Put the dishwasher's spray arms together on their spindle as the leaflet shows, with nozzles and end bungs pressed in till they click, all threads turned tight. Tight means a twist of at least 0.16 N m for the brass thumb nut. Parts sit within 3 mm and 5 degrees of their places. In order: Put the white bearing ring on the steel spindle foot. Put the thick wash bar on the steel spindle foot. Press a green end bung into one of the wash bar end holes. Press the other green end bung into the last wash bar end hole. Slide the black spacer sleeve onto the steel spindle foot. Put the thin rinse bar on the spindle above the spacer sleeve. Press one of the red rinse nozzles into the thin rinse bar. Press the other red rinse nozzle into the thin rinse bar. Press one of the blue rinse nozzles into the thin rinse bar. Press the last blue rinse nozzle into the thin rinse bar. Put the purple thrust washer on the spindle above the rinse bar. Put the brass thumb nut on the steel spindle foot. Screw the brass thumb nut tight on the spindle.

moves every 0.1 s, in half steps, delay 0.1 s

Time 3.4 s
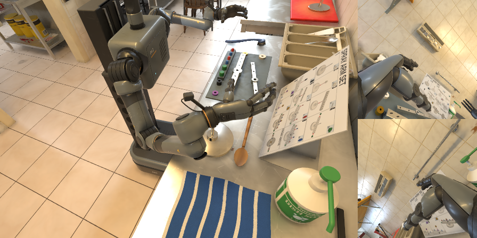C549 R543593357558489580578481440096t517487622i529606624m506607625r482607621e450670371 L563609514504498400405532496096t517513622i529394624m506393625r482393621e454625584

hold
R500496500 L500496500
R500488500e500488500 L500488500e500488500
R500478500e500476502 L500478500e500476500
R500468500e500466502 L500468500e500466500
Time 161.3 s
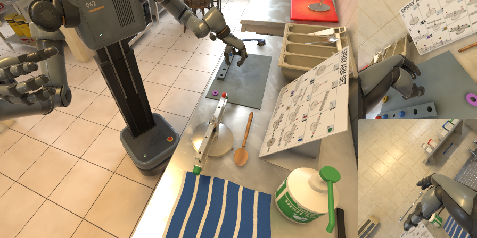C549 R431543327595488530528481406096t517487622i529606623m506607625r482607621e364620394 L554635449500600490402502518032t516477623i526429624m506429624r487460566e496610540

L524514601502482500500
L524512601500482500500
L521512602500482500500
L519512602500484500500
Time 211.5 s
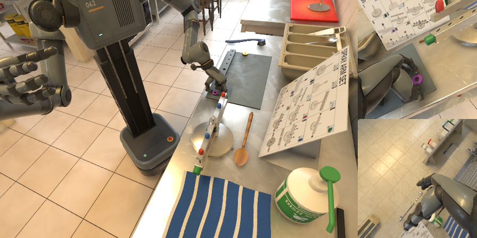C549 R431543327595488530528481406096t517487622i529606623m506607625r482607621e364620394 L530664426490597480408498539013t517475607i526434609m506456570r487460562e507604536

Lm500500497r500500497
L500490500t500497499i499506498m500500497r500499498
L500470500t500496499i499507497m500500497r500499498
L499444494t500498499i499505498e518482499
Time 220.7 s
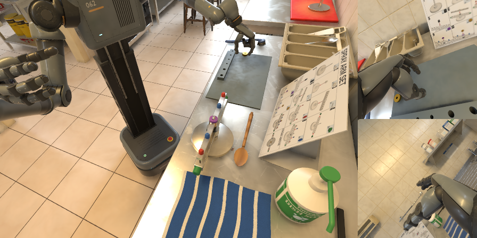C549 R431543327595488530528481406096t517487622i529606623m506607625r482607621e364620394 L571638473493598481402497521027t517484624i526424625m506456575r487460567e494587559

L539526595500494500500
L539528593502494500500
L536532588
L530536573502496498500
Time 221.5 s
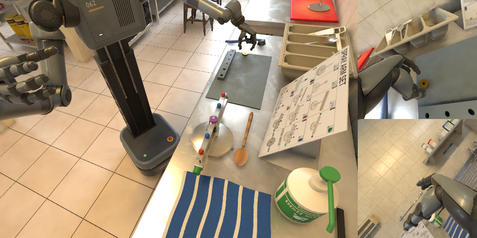C549 R431543328595489530528481406096t517487622i529606623m506607625r482607621e364620394 L585652506495598482401497515027t517484624i526423625m506456575r487460567e487585563

hold
hold
hold
hold
L500514500
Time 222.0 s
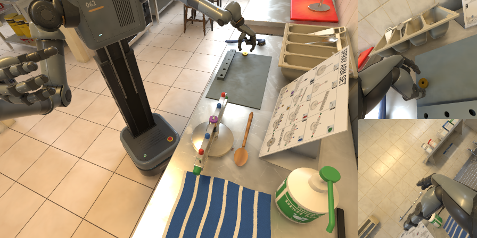C549 R431543327595489530528481406096t517487622i529606623m506607625r482607621e364620394 L585654505495598482401498514027t517484624i526423625m506456575r487460567e487586563

L500528500
L500528500
L500520498
L500512500
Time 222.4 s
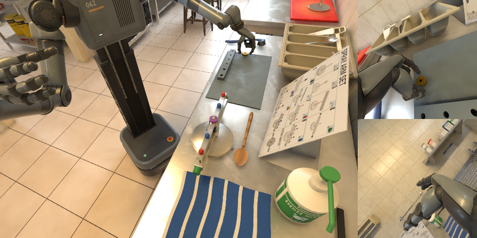C549 R431543327595489530528481406096t517487622i529606623m506607625r482607621e364620394 L585659505495598482401497514027t517484624i526423625m506456575r487460567e487589562

hold
L498500500
Lt500497500i500502500
Lt500495500i500505500
Lt500495500
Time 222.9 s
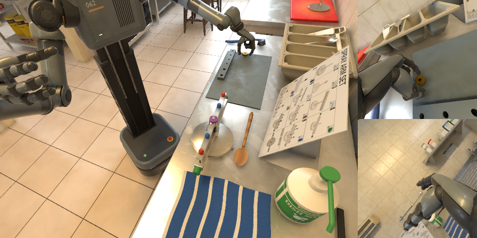C549 R431543327595489530528481406096t517487622i529606623m506607625r482607621e364620394 L585660505495598482401498514025t517482624i526425625m506456575r487460567e487589561

Lt500496500i500504500
Lt500496500i500504500
Lt500496500i500504500
Lt500496500i500504500
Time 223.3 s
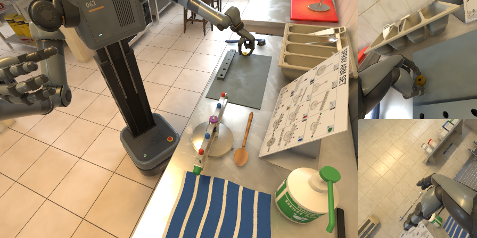C549 R431543327595489530528481406096t517487622i529606623m506607625r482607621e364620394 L585660505495598482401497514017t517477624i526430625m506456575r487460567e487589561

Lt500495500i500504500
Lt500498499i500502499
Lt500492498i499507498m500500498r500500498
Lt501487496i499513496m500500497r500500497
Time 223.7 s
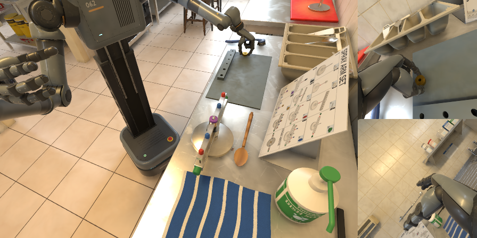C549 R431543327595488530528481406096t517487622i529606623m506607625r482607621e364620394 L585660505495598482401497514015t517475624i525432625m506456575r487460567e487589561

Lt502485496i499515496m500500497r500500497
Lm500500497r500500497
Li499515496m500500497r500500497
Lm500500497r500500497
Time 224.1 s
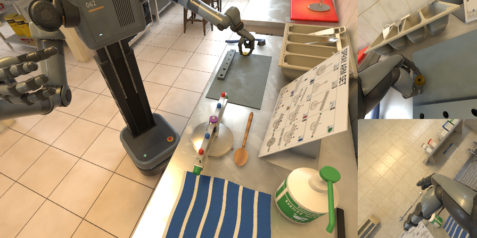C549 R431543327595489530528481406096t517487622i529606623m506607625r482607621e364620394 L585660505495598482401497514012t515473623i525433625m506456571r487460563e487589561

Lt504486497m500500497r500500497
hold
L500496500m500500497r500499497
L500476500e503482508
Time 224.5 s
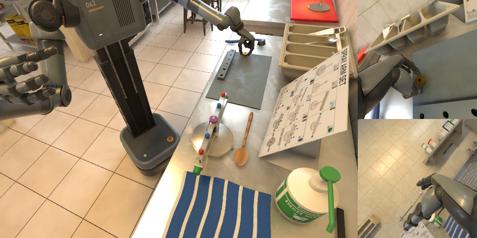C549 R431543327595489530528481406096t517487622i529606623m506607625r482607621e364620394 L585660505495598482401497514012t516473623i525433625m506456567r487460559e487589561

L497456493m500500497e502474512
L487446468500504498500r500499499e503478508
L475448440500510498500e506486503
L466458418500512500500
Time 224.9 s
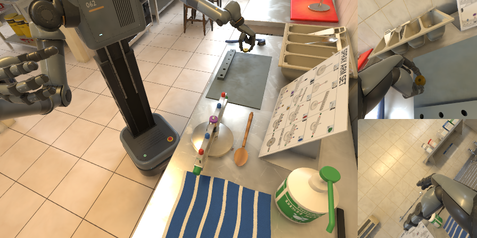C549 R431543328595489530528481406096t517487622i529606623m506607625r482607621e364620394 L583650501496598482401498516012t516473623i525433625m506456564r487458557e487586563

L461468405500512502500
L460474399500512500500
L460476399500510500500
L460476399500510500500
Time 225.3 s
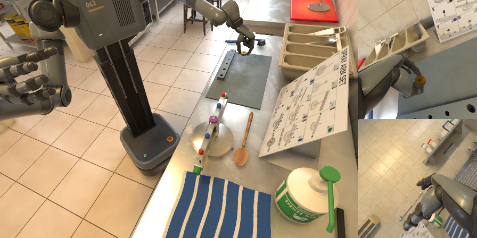C549 R431543327595489530528481406096t517487622i529606623m506607625r482607621e364620394 L574643480494598483403498525012t516473623i525433625m506456564r487458557e490587561

L458476399500512500500e543508472
L458476399498512500500e545508468
L460476399498510502500e548512461
L460474399500510502500e553512453
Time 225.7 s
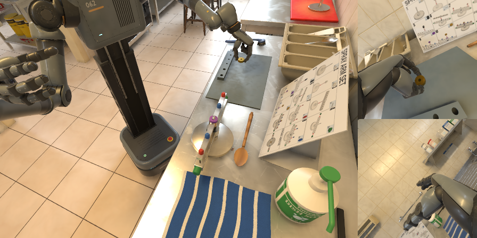C549 R431543327595489530528481406096t517487622i529606623m506607625r482607621e364620394 L565638458493598483405499533012t516473623i525433625m506456564r487458557e499589555

L460474401500510500500e554510447
L460472401498510500500
L460470401498510500500
L460470401500510500500
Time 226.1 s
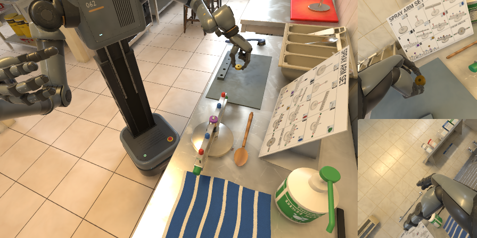C549 R431543327595489530528481406096t517487622i529606623m506607625r482607621e364620394 L556632436491598483408499539012t516473623i525433625m506456564r487458557e511592543

L460472401500510500500
L458472401498510500500
L458470401498510502500
L458470403500510502500t505485496m500499499r500499499
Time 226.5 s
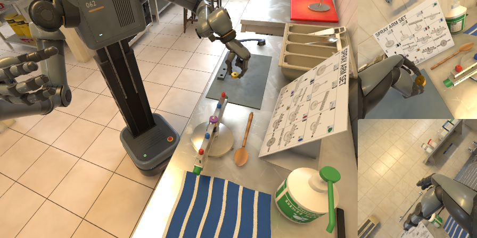C549 R431543327595489530528481406096t517487622i529606623m506607625r482607621e364620394 L547626414490598484411499546012t516473623i525433625m506456564r487458557e520596525

L453470404500510500500
L451472404498510500500
L451474404498510500500
L451476404500508500500
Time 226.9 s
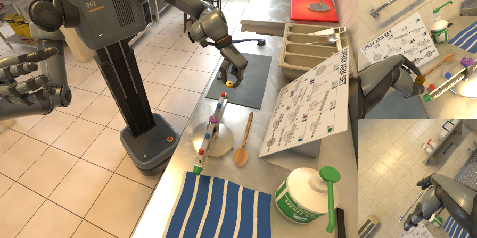C549 R431543327595489530528481406096t517487622i529606623m506607625r482607621e364620394 L537620393489598485415498553013t518474623i525433625m506455563r486457556e525599504

L449478406500508500500e498492401
L447482405500510500500e494488404
L447488409498510500500e485490411
L453502422498508502500e480494428
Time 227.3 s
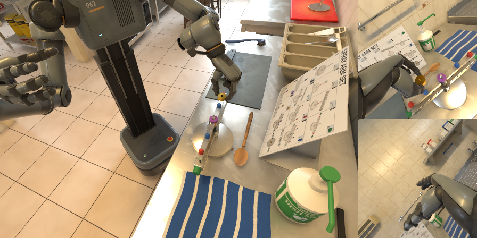C549 R431543327595489530528481406096t517487622i529606623m506607625r482607621e364620394 L526616371488598487419498558013t518474623i525433625m506455563r486457556e525598481

L464516442498506502500
L480526469498504500500t502485496
L495528491
L502518502
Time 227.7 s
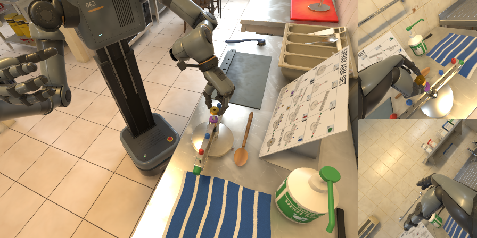C549 R431543327595488530528481406096t517487622i529606623m506607625r482607621e364620394 L519620361488598487421498562013t517473623i525433625m506455563r486457556e521597469

hold
hold
hold
hold
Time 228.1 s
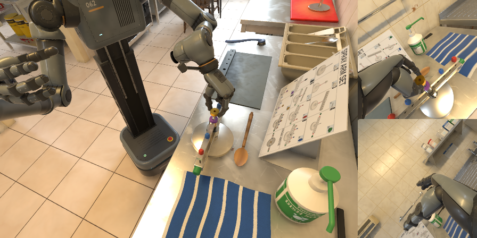C549 R431543327595489530528481406096t517487622i529606623m506607625r482607621e364620394 L519621361487598486421499562013t517473623i525433625m506455563r486457556e521598470

hold
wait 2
L498508502498500502500
L498516502
L500518502498500502500
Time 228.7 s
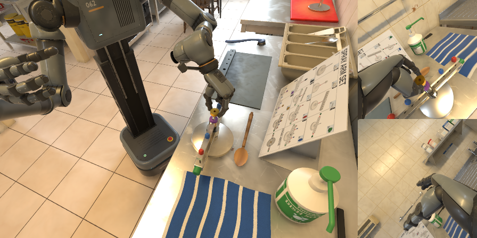C549 R431543327595488530528481406096t517487622i529606623m506607625r482607621e364620394 L519622361487598486421499562013t517473623i525433625m506455563r486457556e520599471

L500516502
L500512500
L500508500
hold
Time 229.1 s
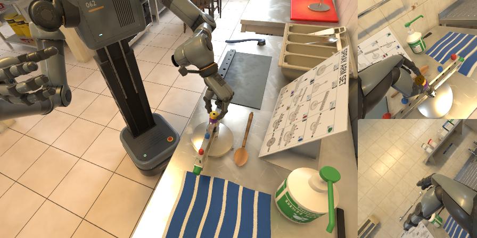C549 R431543327595489530528481406096t517487622i529606623m506607625r482607621e364620394 L519625361486598485421498562013t517473623i525433625m506455563r486457556e520600472

hold
L500502500
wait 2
L500500500500510500500
L502500500500520500500
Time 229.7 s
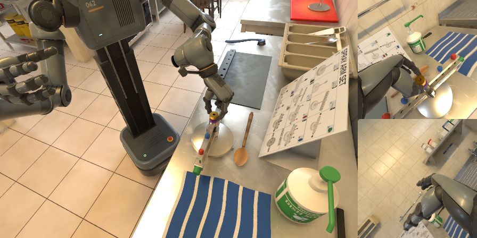C549 R431543327595488530528481406096t517487622i529606623m506607625r482607621e364620394 L519626361486598485422499562013t517473623i525433625m506455563r486457556e520601472

L502500498500528500500
L502500498500534500500
L502500498500536500500
L502500498500534502500
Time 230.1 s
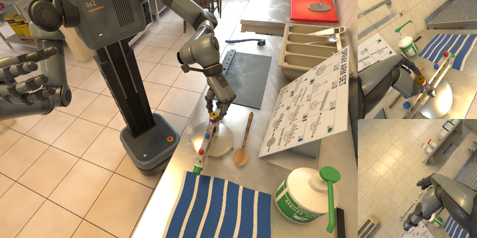C549 R431543327595488530528481406096t517487622i529606623m506607625r482607621e364620394 L519626361483598488438499578013t517473623i525433625m506455563r486457556e522599474

L500500498500532502500e515482508
L500500498500530500500
L500500500500524500500
L500500500500516500500t503489498i499512497
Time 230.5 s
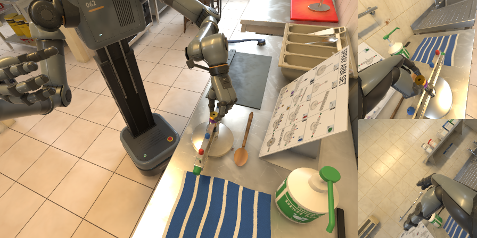C549 R431543327595489530528481406096t517487622i529606623m506607625r482607621e364620394 L519626360481598493458499591013t517473623i525433625m506455563r486457556e525595476

Lt501497499i500504499
L500500502500502500500t500501500i500499500
L499500504500502498500t500501500i500499500
L499500504503504496500t500502500i500499500
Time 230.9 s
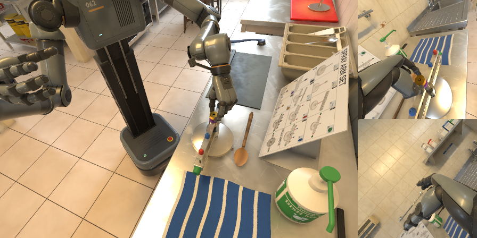C549 R431543327595489530528481406096t517487622i529606623m506607625r482607621e364620394 L519626361481598494463499593015t517475623i526431625m506455563r486457556e525595476

L499500504503502494500t500503500i500499500
L499500506503498494500t500506500i501496500m500501502r500501502
L499500506503496496500t500511500i501489499m500501506r500501505
L499498506503496496500t500515500i502483499m500502507r500501505
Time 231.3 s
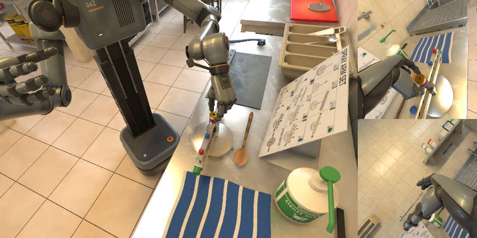C549 R431543327595488530528481406096t517487622i529606623m506607625r482607621e364620394 L519626361485599496463498593021t517479623i526426625m506455564r486458557e526594476

L499498506503496494500t500517500i502482499m500501507r500501505
L499498504503496494500t500513500i501490500m500500506r500501505
L497500504505498495500r500501504
L497500506505498495500r500501503
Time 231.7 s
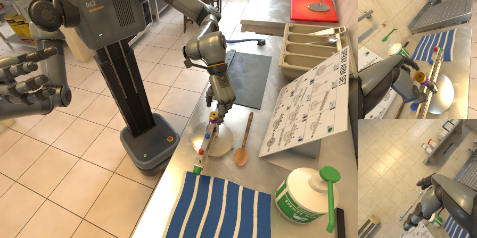C549 R431543327595488530528481406096t517487622i529606623m506607625r482607621e364620394 L519626363488599498460498592048t517497624i528408625m506457573r487459564e526594476

L497498506503496494500m500500501
L497498506503496496500
L497500504503498496500
L497500504505498495500
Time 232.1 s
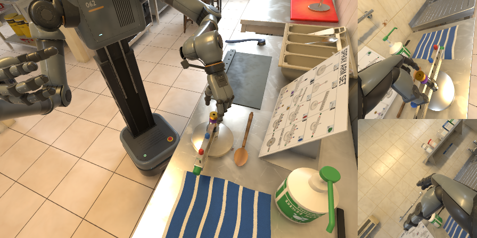C549 R431543327595488530528481406096t517487622i529606623m506607625r482607621e364620394 L519626364492600500458497591050t517499623i528408625m506456575r487460566e526594475

L497500504505496495500
L497498504503496496500
L497498506503496496500
L497500506505496495500
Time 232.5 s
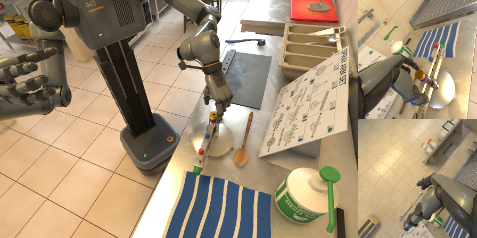C549 R431543327595488530528481406096t517487622i529606623m506607625r482607621e364620394 L518625365495600502456496589050t517499623i528408625m506457575r487460566e526593474

hold
hold
hold
hold
L495498503
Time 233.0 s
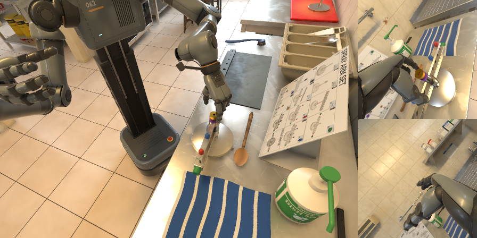C549 R431543327595488530528481406096t517487622i529606623m506607625r482607621e364620394 L518626365497600504454495589050t517499623i528408625m506457575r487460566e525593474

L489498504
L477500507
L464500509
L466500523i500503501
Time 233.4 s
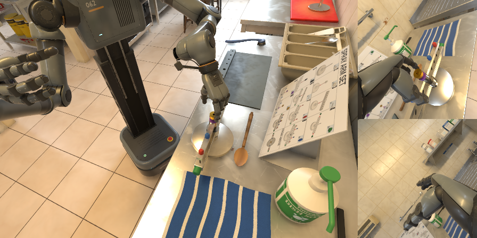C549 R431543327595489530528481406096t517487622i529606623m506607625r482607621e364620394 L517625366497600504454495589050t517499623i528407625m506457575r487460566e525594474

L474500537
L489500531i499507501
Li499509501
Li499507501
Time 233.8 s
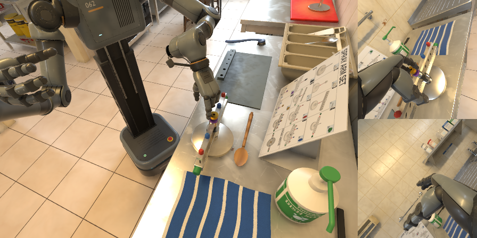C549 R431543327595488530528481406096t517487622i529606623m506607625r482607621e364620394 L510625371497600504455495589051t517499623i528406625m506456575r487460566e525596477

hold
L506502503i500501500
L512502518i500499500
L521502533i500498499
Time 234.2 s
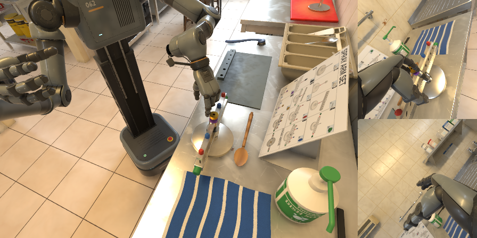C549 R431543327595488530528481406096t517487622i529606623m506607625r482607621e364620394 L510625372497600504455495589048t517499623i527413626m506456575r487460566e525595478

L537500524i500496499
L544500506
L529500496i500496500
hold
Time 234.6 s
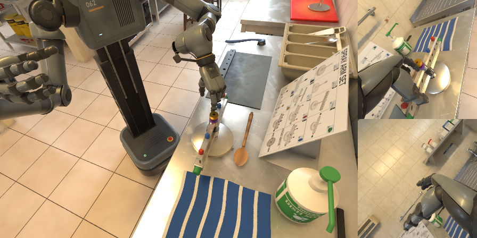C549 R431543328595489531528481406096t517487622i529606623m506607625r482607621e364620394 L517625376497600504454495589049t517499623i527411625m506456575r487460566e527595483

R496500497
hold
L499500496i500497500
L509500479e502490484
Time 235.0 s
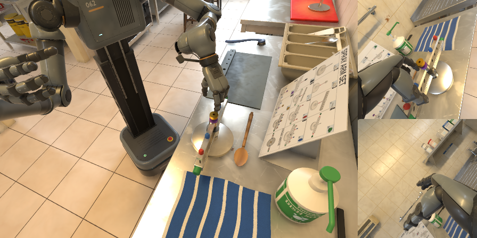C549 R431543327595488531528481406096t517487622i529606623m506607625r482607621e364620394 L518625376497600504454495589049t517499623i527410625m506456575r487460566e527595483

L515500464
L500500456i501493499
L480500459
L476500474i500495499
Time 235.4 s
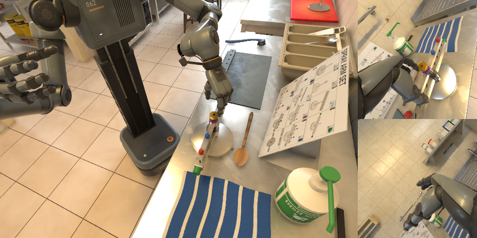C549 R431543328595489530528481406096t517487622i529606623m506607625r482607621e364620394 L520625370497600504454495588049t517499623i528410625m506456575r487460566e527593478

hold
R499498504 L499498504i500502500
Li500503500
L500500500i500504501
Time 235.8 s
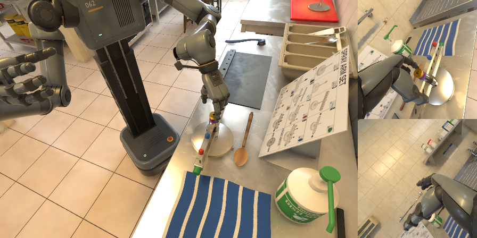C549 R430543327595488530528481406096t517487622i529606623m506607625r482607621e364620394 L517625367497600504454495589052t517499623i528405624m506456575r487460566e526593475

L482500499i500505501
L463500503i500505501
L461500519i499506501
L472500536i499507501
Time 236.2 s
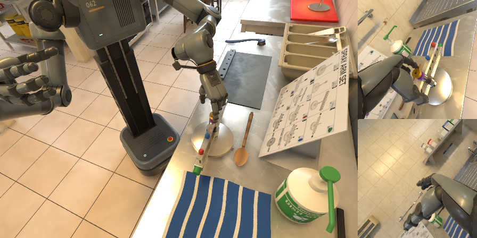C549 R431543327595489530528482406096t517487622i529606623m506607625r482607621e364620394 L514625366497600504454495589052t517499624i528405625m506456575r487460566e525594474

L497500546i499508500
L522502544i499507500
L543502526
L548502505
